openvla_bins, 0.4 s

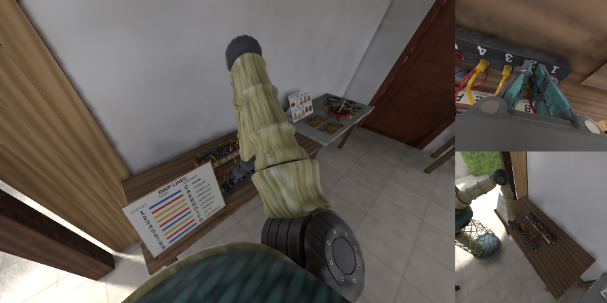R 50 176 990, -25 52 81, -79 37 -49, 12. Base. Head -45 42. Camera 859, 0 -75 -67

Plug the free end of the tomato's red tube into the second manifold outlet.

128 133 133 109 135 116 1 128 128 128 128 128
